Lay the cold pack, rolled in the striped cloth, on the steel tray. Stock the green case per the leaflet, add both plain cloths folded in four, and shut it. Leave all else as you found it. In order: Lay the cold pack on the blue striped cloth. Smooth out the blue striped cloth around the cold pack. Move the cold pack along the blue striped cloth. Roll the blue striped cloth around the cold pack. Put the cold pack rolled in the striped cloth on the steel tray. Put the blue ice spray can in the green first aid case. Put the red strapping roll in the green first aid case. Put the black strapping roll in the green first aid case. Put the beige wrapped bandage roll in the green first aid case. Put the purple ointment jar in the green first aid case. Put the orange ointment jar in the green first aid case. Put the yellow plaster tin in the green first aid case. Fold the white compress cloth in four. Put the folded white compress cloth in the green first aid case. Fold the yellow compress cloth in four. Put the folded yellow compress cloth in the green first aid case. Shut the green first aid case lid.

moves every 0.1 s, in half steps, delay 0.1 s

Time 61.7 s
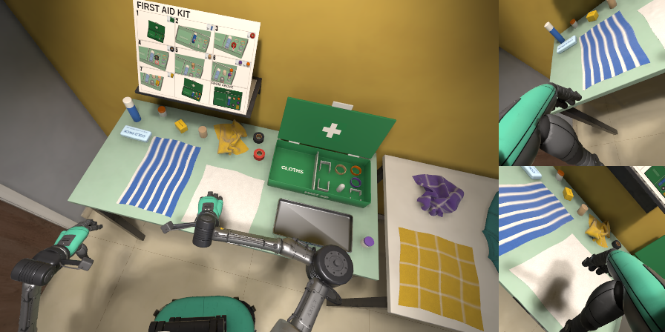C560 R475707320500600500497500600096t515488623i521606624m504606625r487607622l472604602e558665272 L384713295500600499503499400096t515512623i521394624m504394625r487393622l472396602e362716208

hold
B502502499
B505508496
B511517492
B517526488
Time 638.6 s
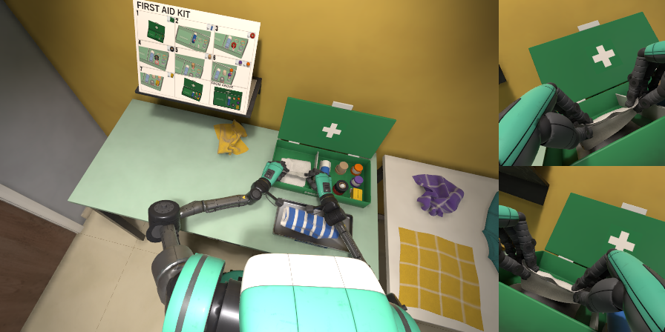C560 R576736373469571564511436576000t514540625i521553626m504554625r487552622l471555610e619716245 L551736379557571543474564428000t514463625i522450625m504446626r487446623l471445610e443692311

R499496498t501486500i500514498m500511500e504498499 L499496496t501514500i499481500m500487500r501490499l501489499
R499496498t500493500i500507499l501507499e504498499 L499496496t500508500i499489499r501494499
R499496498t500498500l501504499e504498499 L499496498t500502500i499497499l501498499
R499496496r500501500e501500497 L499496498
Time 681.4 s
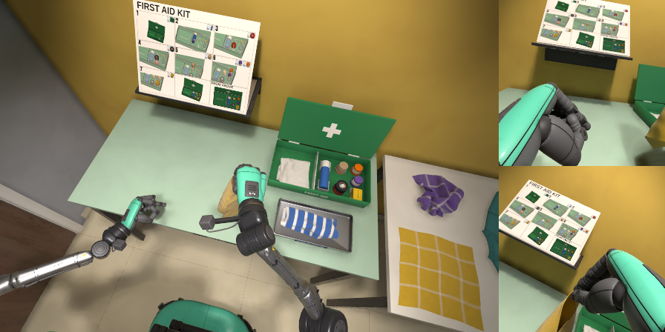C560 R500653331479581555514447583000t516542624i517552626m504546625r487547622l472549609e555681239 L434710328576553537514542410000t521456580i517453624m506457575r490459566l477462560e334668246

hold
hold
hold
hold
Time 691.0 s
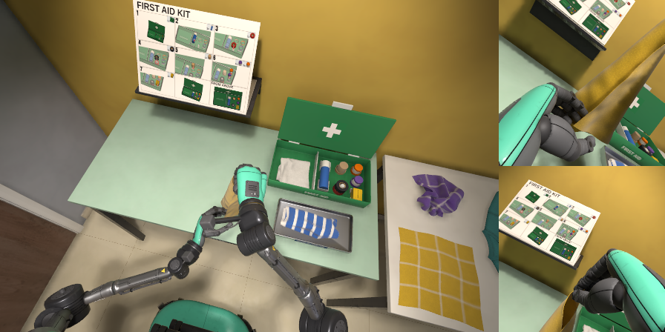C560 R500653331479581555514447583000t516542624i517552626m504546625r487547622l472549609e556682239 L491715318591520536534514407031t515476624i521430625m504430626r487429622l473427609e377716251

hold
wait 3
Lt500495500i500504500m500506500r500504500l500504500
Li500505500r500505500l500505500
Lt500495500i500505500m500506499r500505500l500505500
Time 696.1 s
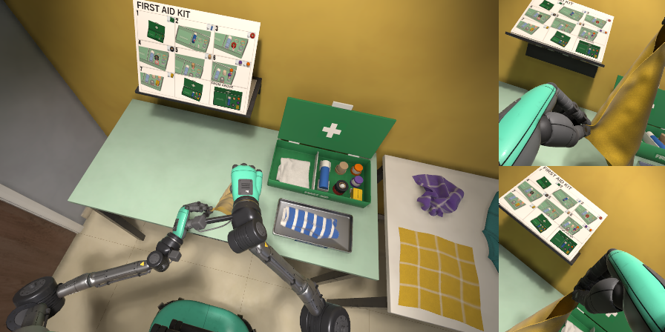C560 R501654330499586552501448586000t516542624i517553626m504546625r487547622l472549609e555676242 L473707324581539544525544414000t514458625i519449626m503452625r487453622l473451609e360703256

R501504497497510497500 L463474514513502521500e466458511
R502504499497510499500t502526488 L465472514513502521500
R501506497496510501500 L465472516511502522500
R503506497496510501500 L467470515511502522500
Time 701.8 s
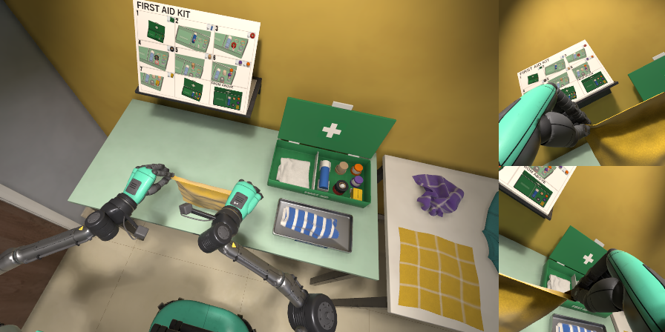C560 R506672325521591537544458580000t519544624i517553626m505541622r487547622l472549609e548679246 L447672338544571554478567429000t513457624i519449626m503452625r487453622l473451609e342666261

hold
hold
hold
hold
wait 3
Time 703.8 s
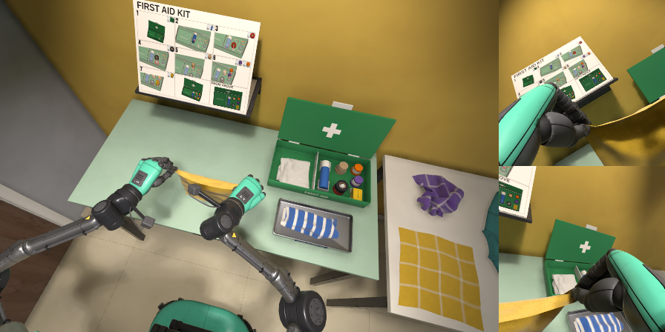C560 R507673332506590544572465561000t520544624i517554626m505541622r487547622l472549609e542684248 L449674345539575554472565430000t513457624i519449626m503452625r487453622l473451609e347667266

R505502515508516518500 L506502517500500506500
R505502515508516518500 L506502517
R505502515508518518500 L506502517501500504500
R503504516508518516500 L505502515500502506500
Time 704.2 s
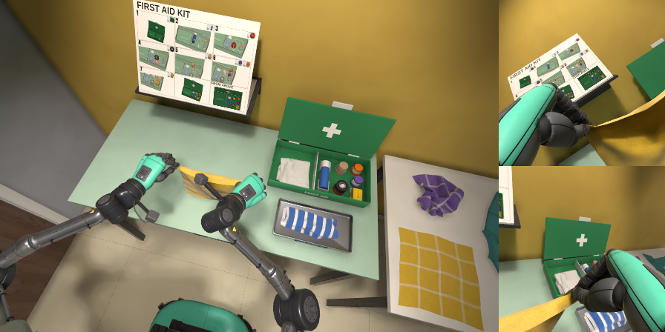C560 R508674336500587549583473549000t520544624i516554626m505541622r487547622l472549609e539685250 L450675349536576554469564430000t513457624i519449626m503452625r487453622l473451609e350667268

R505504515509518516500 L503500516500502506500
R505504515510516518500 L504500518502500506500
R505502515508516518500e489500506 L506502517500500506500
R505502515508518518500 L506502517
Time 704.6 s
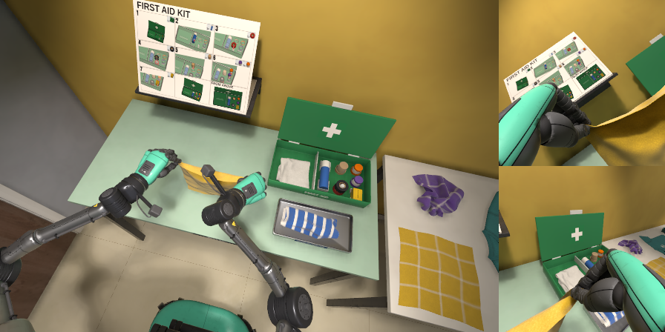C560 R509675340496584555591481536000t520545624i516554626m505541622r487547622l472549609e535686251 L451675353533577554466563430000t513457624i519449626m503452625r487453622l473451609e352667271

R505502515508518518500 L506502517499500504500
R503504516508516518500 L505502515502502506500
R503502516508516518500 L505502515502502506500
R504502511506512513500 L504502511
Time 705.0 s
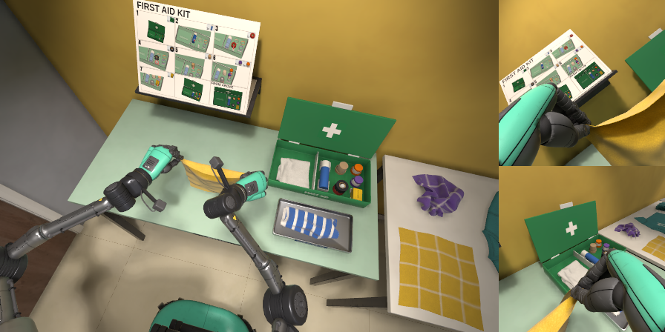C560 R510676343491580560597492524000t520545624i516554626m505541622r487547622l472549609e532687252 L452676357531579553463562431000t513457624i519449626m503452625r487453622l473451609e354667273

R502502506504508507500 L502500508499500503500
R501502502501504504500
hold
hold
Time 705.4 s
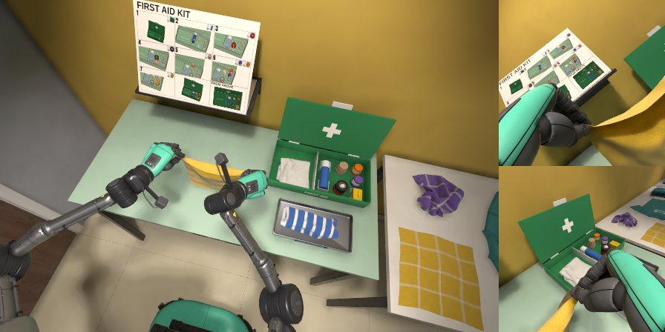C560 R510676345491578562598497519000t520545624i516554626m505541622r487547622l472549609e531687252 L452676358530579553462561430000t513457624i519449626m503452625r487453622l473451609e355667274

hold
hold
hold
hold
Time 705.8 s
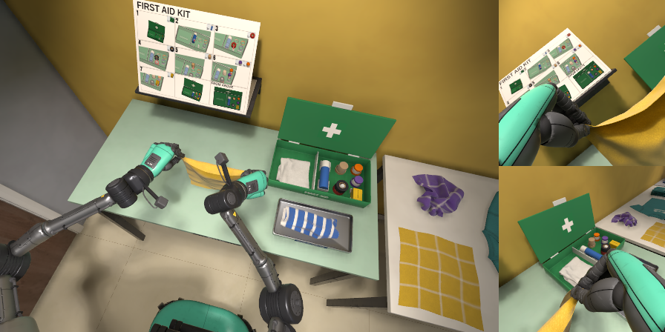C560 R510676345491578562598497519000t520545624i516554626m505541622r487547622l472549609e531687252 L452676358530579553462561430000t513457624i519449626m503452625r487453622l473451609e355667274

hold
hold
hold
hold
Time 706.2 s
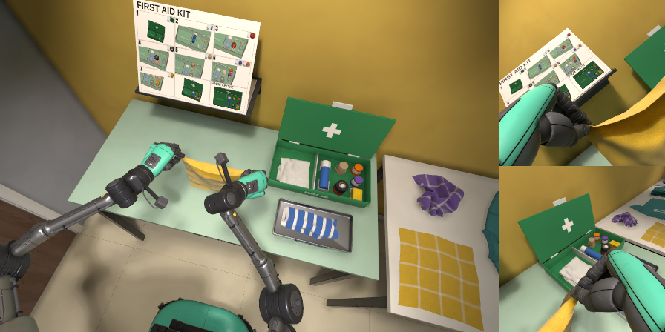C560 R510676345491578562598497519000t520545624i516554626m505541622r487547622l472549609e531687252 L452676358530579553462561430000t513457624i519449626m503452625r487453622l473451609e355667274

hold
hold
hold
hold
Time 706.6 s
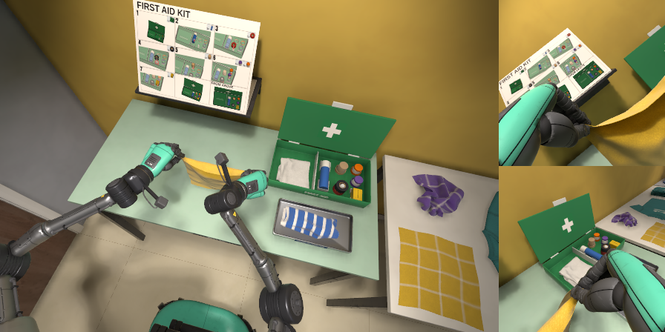C560 R510676345491578562598497519000t520545624i516554626m505541622r487547622l472549609e531687252 L452676358530579553462561430000t513457624i519449626m503452625r487453622l473451609e355667274

hold
hold
R503504501 L501504502
R505510503498500501500 L501512504498500501500
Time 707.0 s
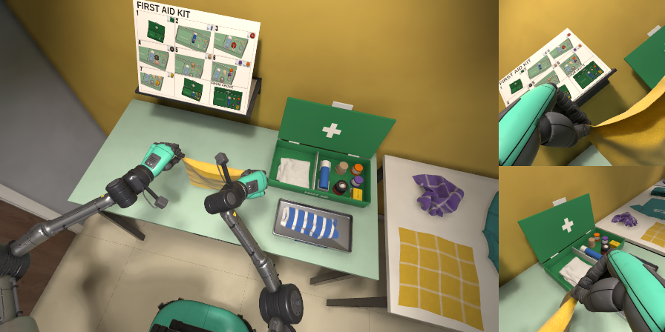C560 R510676345491578562598497519000t520545624i516554626m505541622r487547622l472549609e531687252 L452676358530579553462561430000t513457624i519449626m503452625r487453622l473451609e355667274

R510520505494500502500 L502522508496500501500
R513528506492500502500 L503530510494500502500e506498504
R512532504492498502500 L502532508492500502500
R509532501494498502500 L499530504492500502500
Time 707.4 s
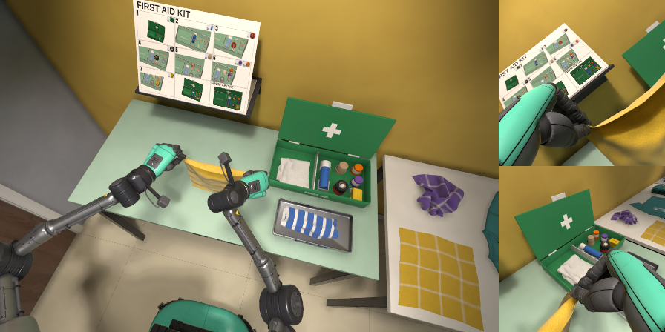C560 R512681346489580559598499519000t520545624i516554626m505541622r487547622l472549609e531689251 L452682360529582550461558428000t513457624i519449626m503452625r487453622l473451609e356667274

R505530496494500502500 L499530496494500502500
R499528492494500502500 L498528492494500502500
R495526485 L496526487
R495526478496500499500 L496528480496500501500
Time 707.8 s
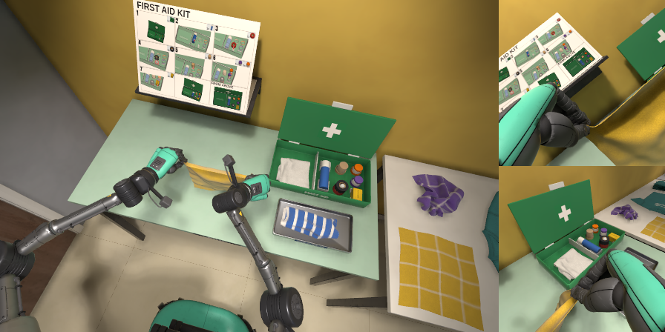C560 R513688345488582556598501520000t520545624i516554626m505541622r487547622l472549609e532692249 L452688359528584546460554426000t513457624i519449626m503452625r487453622l473451609e356668274

R494526475496500499500 L493526473496500501500
R493526473496498501500e512516486 L493524471496500501500
R494526468496498501500 L492526469496500501500
R494524468494500502500 L494526470496502501500
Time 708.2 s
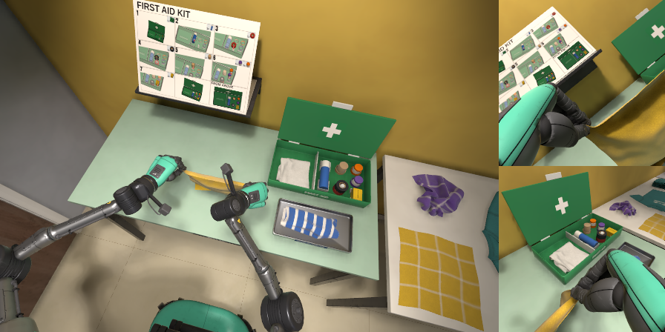C560 R511694339488584553598502520000t520545624i516554626m505541622r487547622l472549609e534696246 L451694353527585544460552424000t513457624i519449626m503452625r487453622l473451609e353670271

R493524471 L493526473494502502500
R491526473496500501500 L493524473
R494526475496498501500 L494526475496500501500
R494526477496498501500 L494526475496500501500
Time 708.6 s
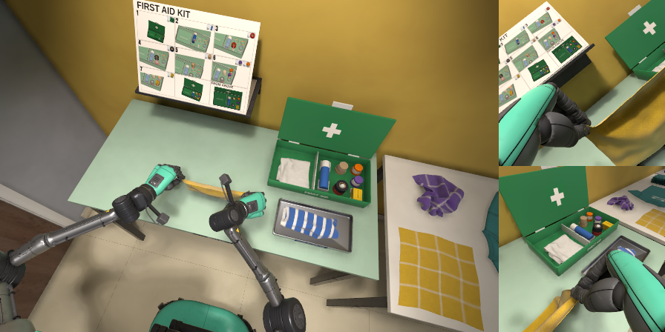C560 R510699333487585551598503520000t520545624i516554626m505541622r487547622l472549609e535700242 L449699347527587542459550423000t513457624i519449626m503452625r487453622l473451609e350671268

R494524477496500501500 L494526475496500501500
R494526477494500500500 L494526477496500501500
R494524475 L494524477496500501500
R494526475496500501500 L494526477496500501500
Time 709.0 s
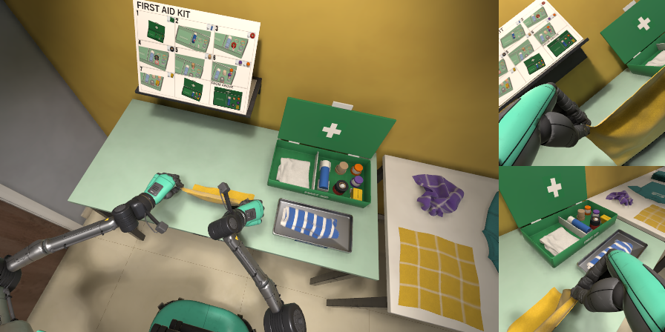C560 R509705328486587548598504521000t520545624i516554626m505541622r487547622l472549609e535703238 L448705342526588539459547422000t513457624i519449626m503452625r487453622l473451609e348672266

R494526475496500501500 L494526475496502501500
R494526477496500501500 L494526475496502501500
R494524477496500501500e509510482 L494524477496500501500
R494526477496500501500 L496526476494500502500
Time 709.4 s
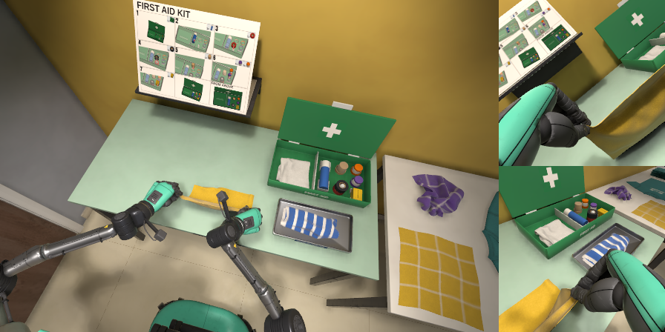C560 R507710323485588546598506521000t520545624i516554626m505541622r487547622l472549609e536706235 L447711337526589537458545421000t513457624i519449626m503452625r487453622l473451609e346673263

R494526477496498501500 L494526477
R494526475494498502500 L494526475496500501500
R494524475 L494526475496500501500e491496492
R494526477496500499500 L494526477496500501500
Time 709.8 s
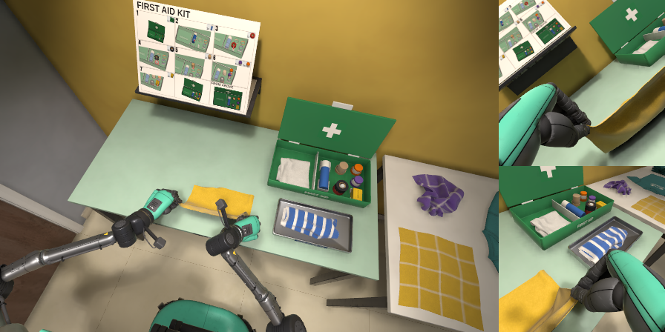C560 R506715318484589544597507521000t520545624i516554626m505541622r487547622l472549609e537708232 L446716332525590534458542420000t513457624i519448626m503452625r487453622l473451609e345674261

R494526477496500499500 L494526477496500501500
R494526477496500501500 L493526477496500501500
R494526477496500501500 L493526477496502501500
R494524477496500501500 L495524478496502501500
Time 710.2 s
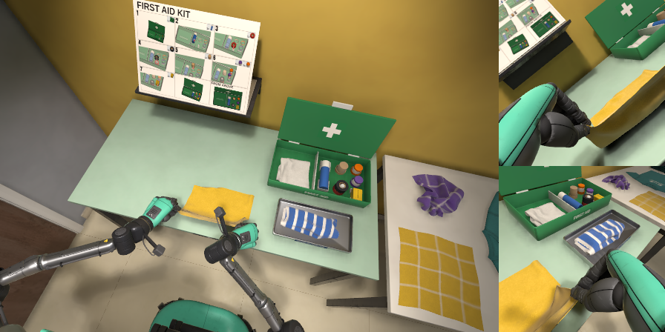C560 R505722312484590541597508521000t520545624i516554626m505541622r487547622l472549609e537712227 L444722326524592532457540419000t513457624i519448626m503452625r487453622l473451609e343674259

R496518482496500501500 L496520482496500501500
R499512490 L498512488
R499506496
hold
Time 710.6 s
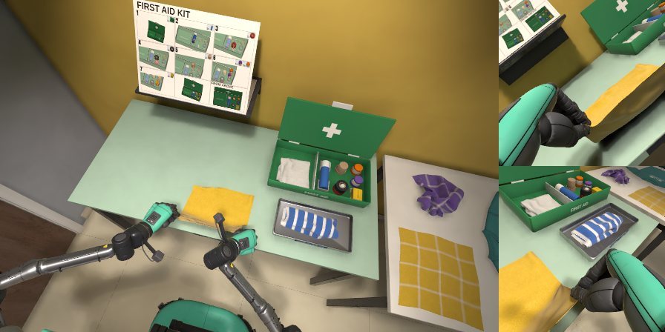C560 R504725309483591539597509521000t520545624i516554626m505541622r487547622l472549609e537713225 L443726323524592530457538418000t513457624i519448626m503452625r487453622l473451609e343674258

hold
L500500500
hold
R501500497 L499500498
R500500494501498497500 L498500494
R496500487504496494500 L496500487
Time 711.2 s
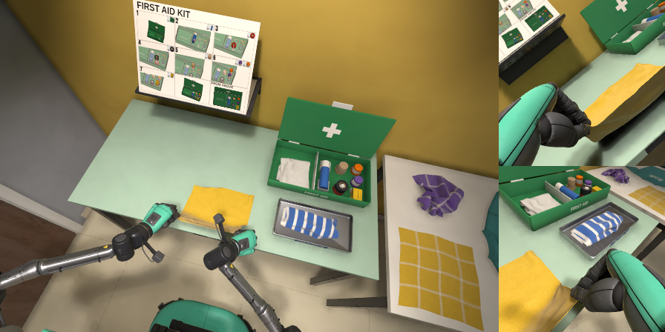C560 R504726308484591539597508521000t520545624i516554626m505541622r487547622l472549609e538713224 L443726323524592530457538418000t513457624i519448626m503452625r487453622l473451609e342674258

R493500477507494489500e517498486 L494500477
R491502471508492487500 L493500471497500499500
R492502469510492486500 L492500469
R492502469509492489500 L492502469
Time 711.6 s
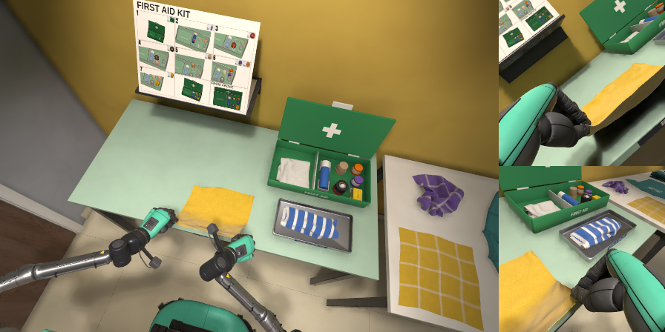C560 R502726303490589544596498527000t520545624i516554626m505540622r487547622l472549609e541713220 L442726317525593529457537418000t513457624i519448626m503452625r487453622l473451609e340673255

R492502469509492489500 L494502468500502500500
R491502473509492489500 L493500473
R494502481506494492500 L496500480
R497502490503498495500 L499500490
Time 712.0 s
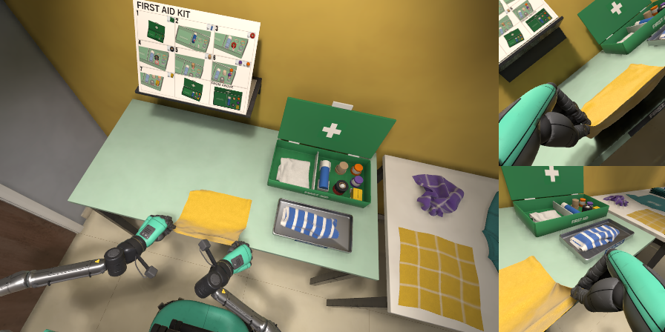C560 R501726298494587549594489532000t520545624i516554626m505540622r487547622l472549609e544713216 L441726311525592529457537418000t513457624i519448626m503452625r487453622l473451609e338672252

R499500496
L500500500
hold
hold
hold
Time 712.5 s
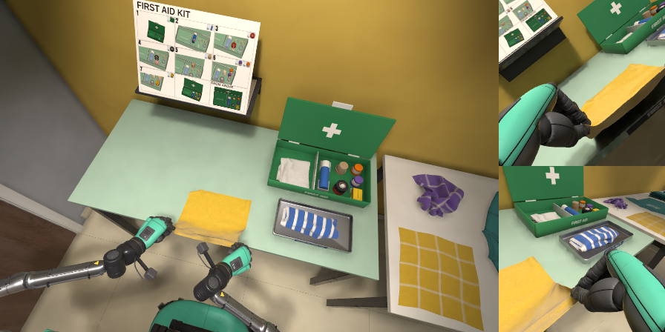C560 R501726297495587549594488531000t520545624i516554626m505540622r487547622l472549609e544713216 L441726311525593529457537418000t513457624i519448626m503452625r487453622l473451609e338671252

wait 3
R501500497499498498500 L499500496
R500500494 L499500492
R500500487501498496500 L499500485
R498500482500496494500 L499500479
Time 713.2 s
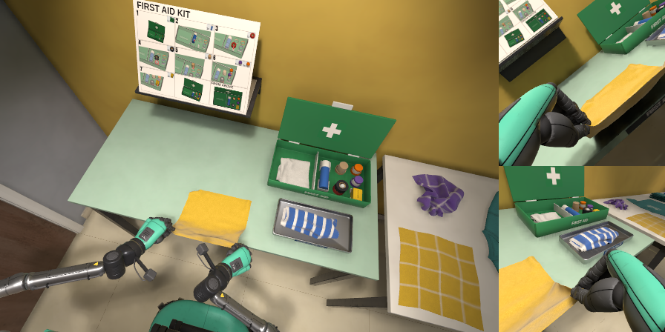C560 R501726296496587549594486533000t520545624i516554626m505540622r487547622l472549609e545713215 L440726309525592529457537418000t513457624i519448626m503452625r487453622l473451609e338671252

R499500479500494494500 L499500477
R499500479500494494500 L499502479
R499502484e510494497 L499502484
R499500490499498496500 L499500490
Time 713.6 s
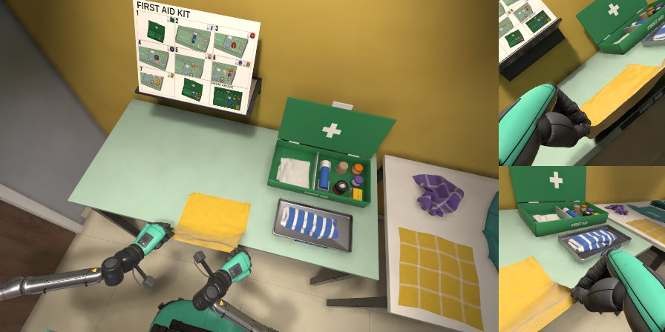C560 R501727292497587549592482536000t520545624i516554626m505540622r487547622l472549609e547713214 L440727305525592529457537418000t513457624i519448626m503452625r487453622l473451609e337671250

R501500496 L498500494
hold
hold
hold
R500498506501502502500 L502498506
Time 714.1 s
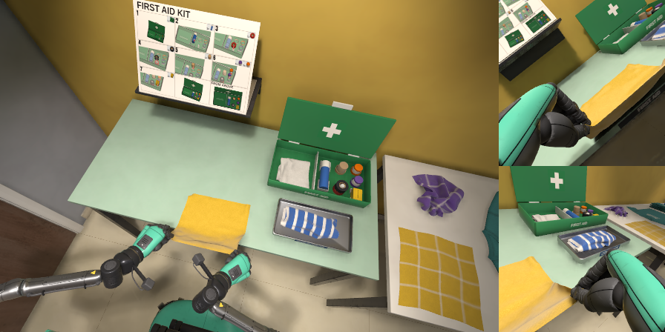C560 R501727291498587549591482537000t520545624i516554626m505540622r487547622l472549609e547712214 L440727304525593529457537418000t513457624i519448626m503452625r487453622l473451609e337671250

R502496512499502504500 L502498512498500501500
R503496522498502507500 L501496523
R504494530496502508500 L502494533496500501500
R506494536497504509500 L504492537494500502500
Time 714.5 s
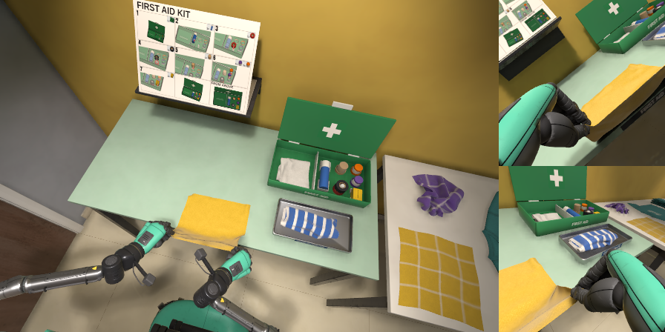C560 R501726296495588547593486535000t520545624i516554626m505540622r487547622l472549609e546713216 L440726309525593527456535417000t513457624i519448626m503452625r487453622l473451609e338671252

R506496536497504511500 L506494536
R507498535497504509500 L507496535496500501500
R507496535496502506500 L507498535496500501500
R509496535497500503500 L507498535496500501500
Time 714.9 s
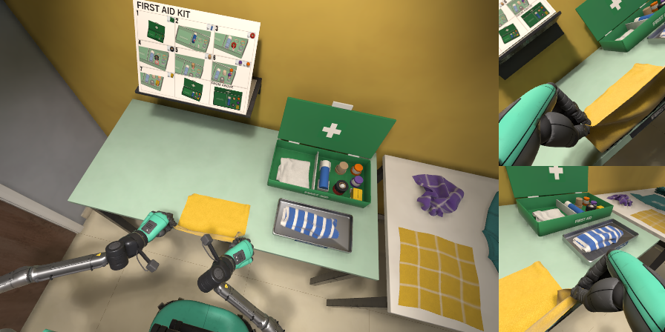C560 R502726303491589545594493533000t520545624i516554626m505540622r487547622l472549609e544713218 L442725315524594524456532416000t513457624i519448626m503452625r487453622l473451609e340672255

R509500535496500501500e497490522 L509498535496500501500
R509500535496500501500 L509498535496500501500
R509500535496500501500 L509500535496500501500e518498523
R507502535496500501500 L508502537496500501500
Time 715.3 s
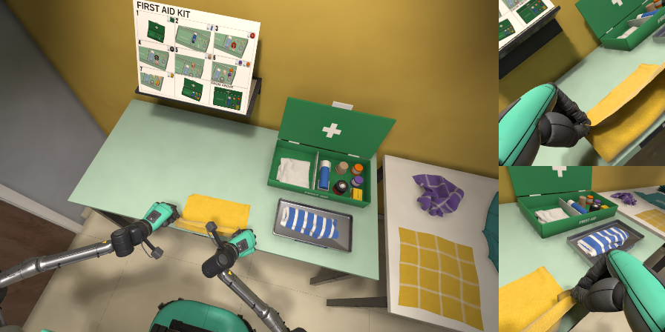C560 R504726311490590542594495533000t520545624i516554626m505540622r487547622l472549609e542711224 L444726324523595521456529415000t513457624i519448626m503452625r487453622l473451609e344674260

R507504535 L507504535496500501500
R509506535498500501500 L507508534496500501500
R509508535496498501500 L509508533
R509510533 L509510533498500501500
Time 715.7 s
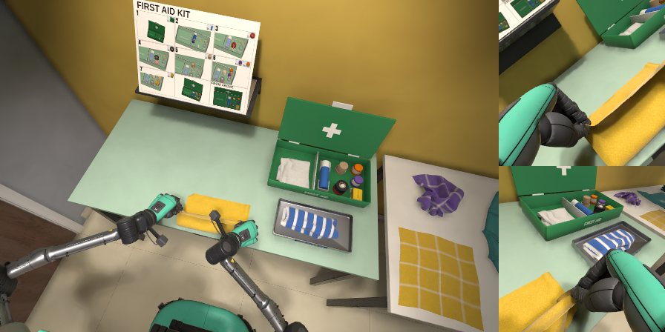C560 R506727319489591540594497534000t520545624i516554626m505540622r487547622l472549609e540709228 L445727331522596518455526415000t513457624i519448626m503452625r487453622l473451609e348675264

R508512531498500501500 L507512534496500501500
R508514531496500501500 L508516531
R507518529 L507518529498502501500
R507520529498500501500 L507520529496500501500
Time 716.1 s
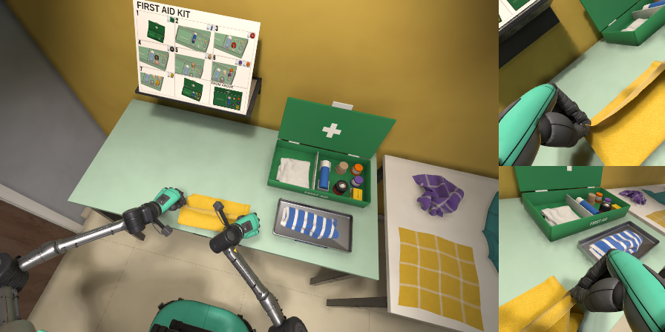C560 R508731325488592537594498534000t520545624i516554626m505540622r487547622l472549609e538708231 L447731338522596516455524414000t513457624i519448626m503452625r487453622l473451609e352676268

R507522527498500501500e495492516 L507520529496500501500
R507522527496500501500 L507522527
R508522525 L506522525498500501500
R506522525498498501500 L506524525496500501500
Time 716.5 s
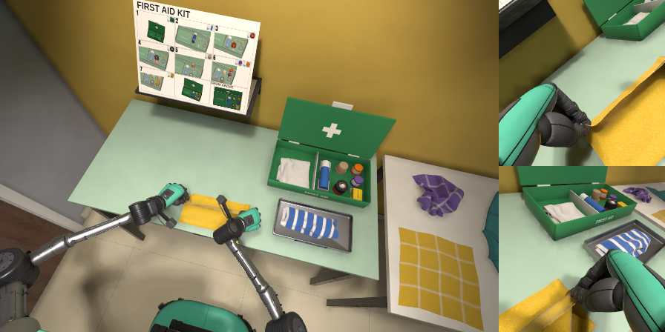C560 R509736331488593535594500534000t520545624i516554626m505540622r487547622l472549609e536707234 L449736344521597513454522414000t513457624i519448626m503452625r487453622l473451609e357678271

R506524523496498501500 L506524523496500501500
R504520518 L504518518
R503512510 L501510510
L501504504500500500500
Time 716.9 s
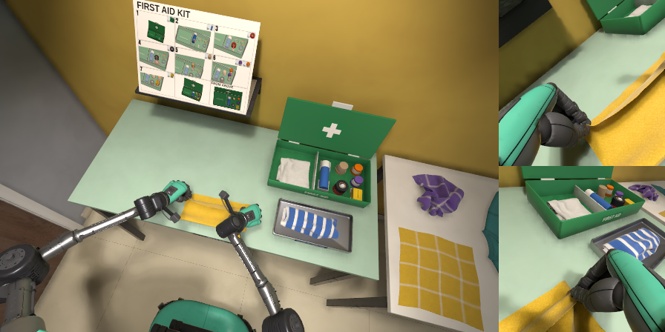C560 R510740335487593533594501535000t520545624i516554626m505540622r487547622l472549609e534706236 L449740348520597511454520413000t513457624i519448626m503452625r487453622l473451609e360680273

L500502500
R500498500
hold
hold
hold
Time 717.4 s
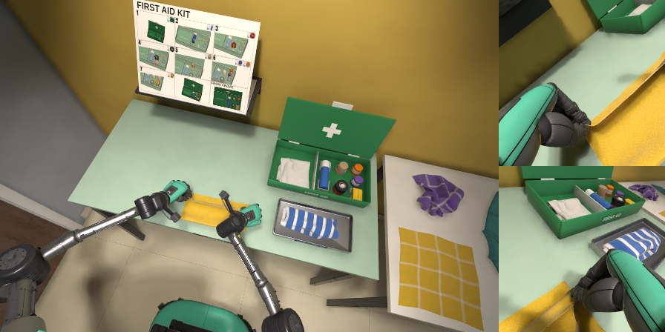C560 R510740335487593533594501535000t520545624i516554626m505540622r487547622l472549609e534706236 L449740348520597511454520413000t513457624i519448626m503452625r487453622l473451609e360680273

R501500502498500501500 L501500502498500501500
R502502508496500501500 L502500506494500502500
R505504515492500501500 L504504513490500503500
R504506520488500502500 L504506520487502504500
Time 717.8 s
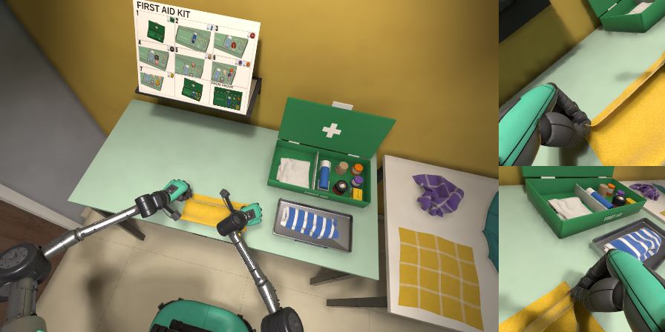C560 R511740336486594532594502535000t520545624i516554626m505540622r487547622l472549609e533706236 L450740349520598508454517413000t513457624i519448626m503452625r487453622l473451609e361680274

R506508519486498502500 L502508520485502505500
R506506519486498502500 L504508518486502502500e528488520
R506508517486498502500 L504508518484500503500
R503506516487498504500 L504506518485500505500
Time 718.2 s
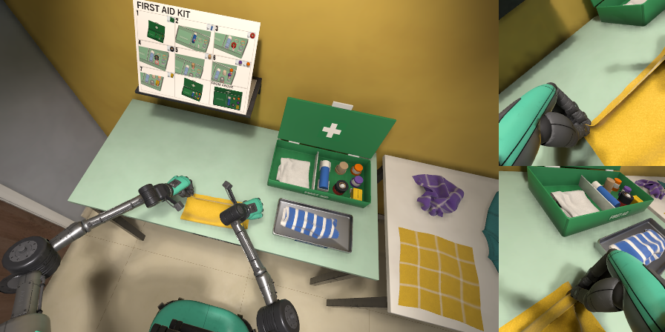C560 R512742340484597520593508535000t520545624i516554626m505540622r487547622l472549609e529702243 L450742353517598496453505412000t513456624i519448626m503451626r487453622l473451609e368677279

R505508515487498504500 L505508515483502506500
R505508515486498502500 L505510515482502504500
R504510513486500502500 L504510513482502504500
R504508511487500504500 L502510512482502504500
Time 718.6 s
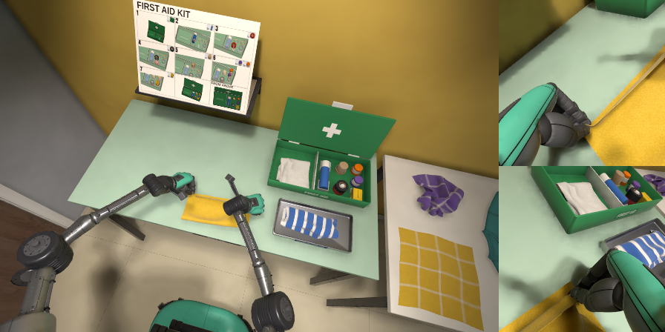C560 R513745343481598510593514535000t520545624i516554626m505540622r487547622l472549609e525697248 L451745356514598483451492413000t513456624i519448626m503451626r487453622l473451609e376678282

R502506508490498503500 L501506510487502504500
R504502505494498500500 L502504506492500502500
L501502502496500501500
R500498500 L500500500
